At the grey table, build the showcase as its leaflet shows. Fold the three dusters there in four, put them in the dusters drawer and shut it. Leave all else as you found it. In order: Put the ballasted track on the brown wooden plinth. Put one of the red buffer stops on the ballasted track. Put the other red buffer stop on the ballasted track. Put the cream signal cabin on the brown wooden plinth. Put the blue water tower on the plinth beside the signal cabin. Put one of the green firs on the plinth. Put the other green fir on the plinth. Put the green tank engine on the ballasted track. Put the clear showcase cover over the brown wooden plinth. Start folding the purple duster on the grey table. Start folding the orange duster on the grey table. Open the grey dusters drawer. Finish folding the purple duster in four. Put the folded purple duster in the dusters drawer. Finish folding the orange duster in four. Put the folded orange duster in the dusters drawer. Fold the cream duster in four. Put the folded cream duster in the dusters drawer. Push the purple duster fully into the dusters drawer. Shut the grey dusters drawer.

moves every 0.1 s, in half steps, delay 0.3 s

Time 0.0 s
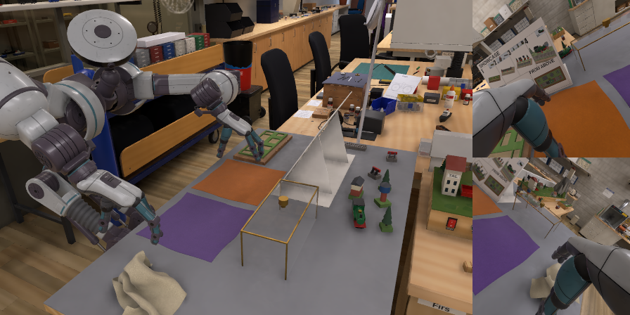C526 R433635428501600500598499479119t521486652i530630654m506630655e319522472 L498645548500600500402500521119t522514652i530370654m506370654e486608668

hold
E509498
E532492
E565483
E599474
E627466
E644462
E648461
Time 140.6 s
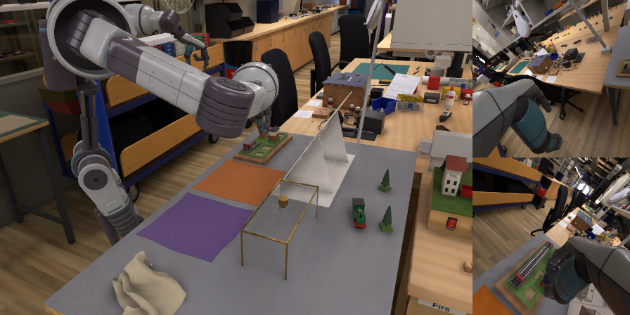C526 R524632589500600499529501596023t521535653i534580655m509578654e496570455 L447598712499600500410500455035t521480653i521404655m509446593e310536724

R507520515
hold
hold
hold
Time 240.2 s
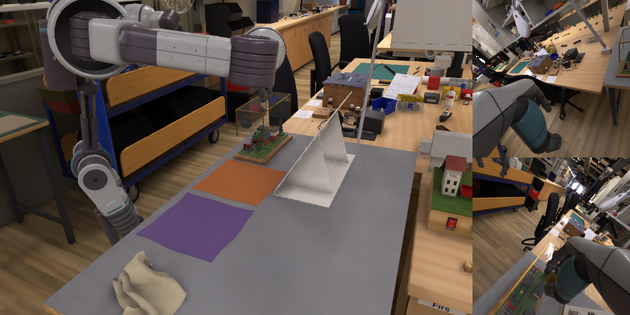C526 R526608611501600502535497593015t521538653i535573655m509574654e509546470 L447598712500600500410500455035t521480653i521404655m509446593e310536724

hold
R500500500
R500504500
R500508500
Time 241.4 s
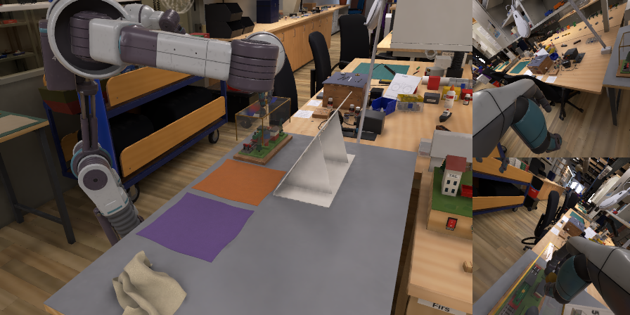C526 R525614611501600502536498593015t521538653i535573655m509574654e509549471 L447598712500600500410500455035t521480653i521404655m509446593e310536724

R498518498
R500510500t504522493
R498512500
R498518500
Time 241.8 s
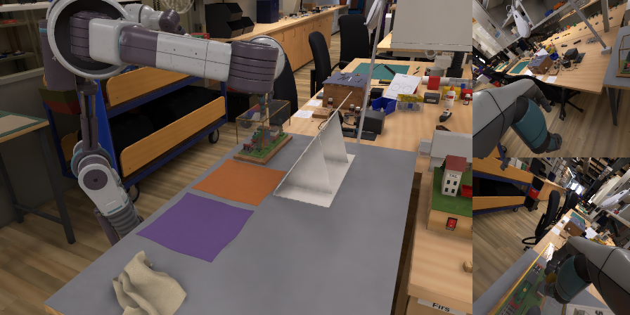C526 R525618611501600503535497594015t521538653i535573655m509574654e509550471 L447598712499600500410499455035t521480653i521404655m509446593e310536724

R498516500
R500514500
R500512500
R500510500
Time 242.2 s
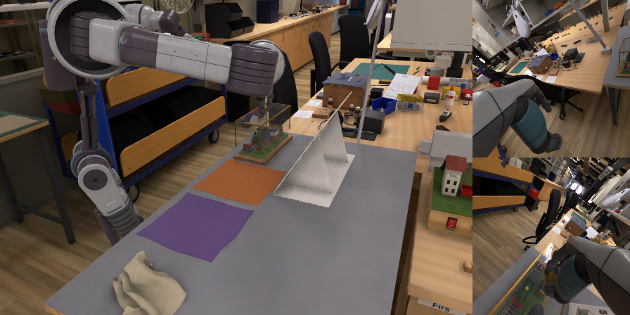C526 R525622611501600503535497594015t522538653i535573655m509574654e509552471 L447598712500600500410500455035t521480653i521404655m509446593e310536724

R498506500
R498502500
hold
hold
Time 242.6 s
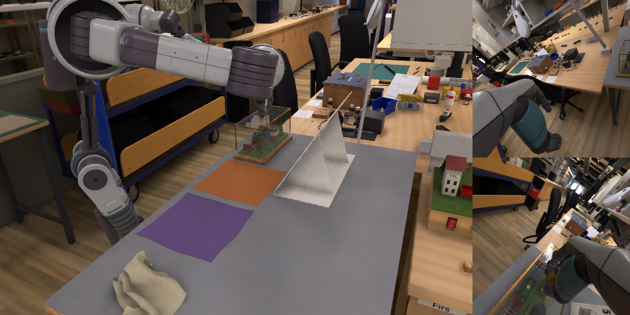C526 R525624611501600503535497594015t522538653i535573655m509574654e509553471 L447598712500600500410500455035t521480653i521404655m509446593e310536724

hold
R500498500500498500500
hold
R502498500500498500500t502522493i497488495
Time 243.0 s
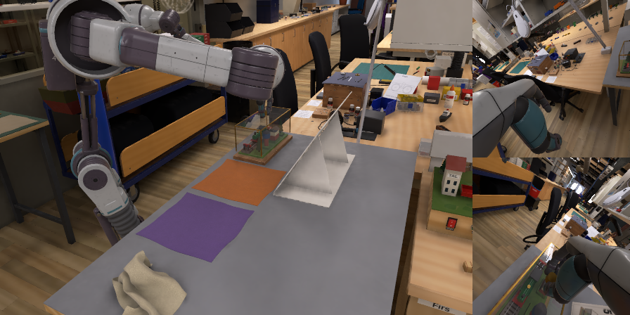C526 R525625611501600503535497594015t522538653i535573655m509574654e509553471 L447598712500600500410500455035t521480653i521404655m509446593e310536724

R502498500498498500500
R500500500498496502500
R500500500
R500500500500498500500
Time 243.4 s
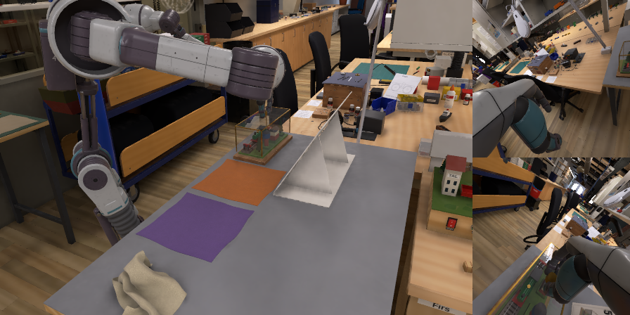C526 R526625611501600502534497594015t522538653i534573654m509574654e509553471 L447598712500600500410500455035t521480653i521404655m509446593e310536724

hold
R500498500500498500500
hold
hold
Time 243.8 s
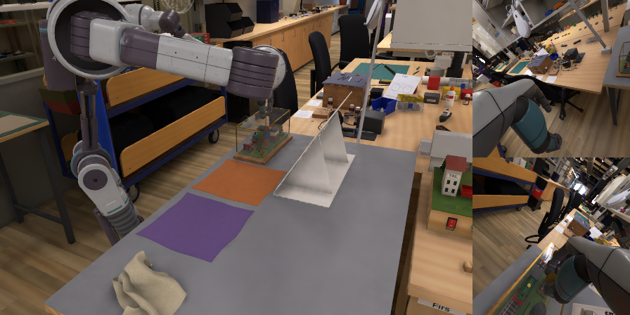C526 R526625611501600502532498595015t522538653i534573654m508574654e509553472 L447598712500600500410500455035t521480653i521404655m509446593e310536724

hold
hold
R500498500
R500500500
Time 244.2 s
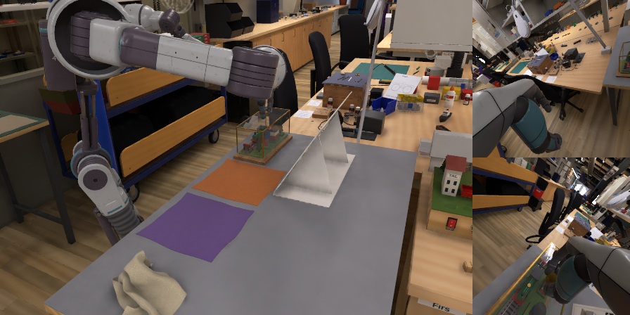C526 R526626611500600502531498595015t522538653i534573654m508574654e509553472 L447598712500600500410500455035t521480653i521404655m509446593e310536724

R498502500
R498502500
R500502500
R500502500
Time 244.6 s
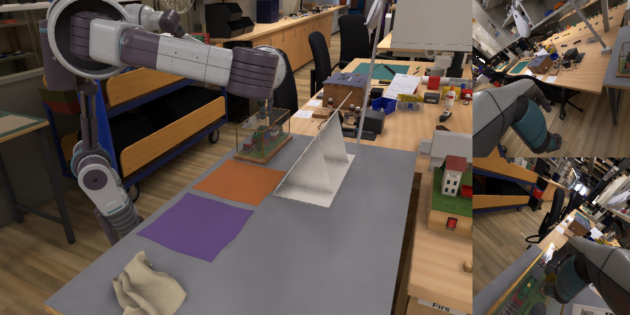C526 R526626611501600502532498595015t522538653i534573654m508574654e509553472 L447598712500600500410500455035t521480653i521404655m509446593e310536724

R500502500
R498502500
R500502500
R498502500
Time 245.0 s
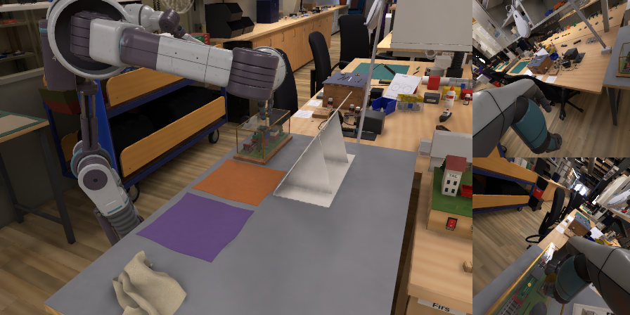C526 R526627611501600502532498595015t522538653i534573654m508574654e509554472 L447598712500600500410500455035t521480653i521404655m509446593e310536724

R500502500
R500502500
R500502500
R498502498
